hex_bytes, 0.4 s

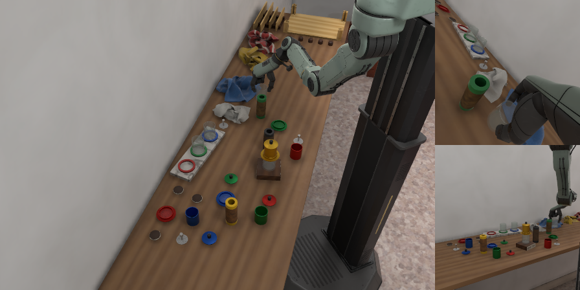R 185 1236 1636, 0 100 0, -100 0 0, 31, tips 20 21 149, 20 89 150, 8 52 79, -13 49 71. Base. Camera 2180, -2 70 71, 100 3 0

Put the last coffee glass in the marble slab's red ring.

96B91639B8068047D6DC88008008008008008008008137DF7FF8177DD800800800
